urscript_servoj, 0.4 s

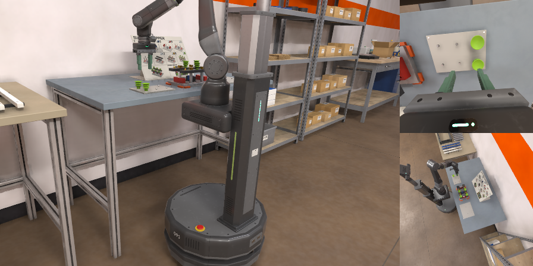R joints -39 20 102 0 58 39, 397 185 968, 0 -1 -100, -1 100 -1, 52. Torso joints 424. Base. Camera -908 1044 1153, 67 -66 -33, -69 -72 5
servoj([-0.6755, 0.3490, 1.7841, -0.0084, 1.0115, 0.6733])
rq_move(134)
set_torso([0.424])
set_base([0.000, 0.000, 0.0000])

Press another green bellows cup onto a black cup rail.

servoj([-0.7340, 0.4437, 1.7579, -0.0023, 0.9375, 0.7285])
set_base([0.000, 0.000, -0.0003])
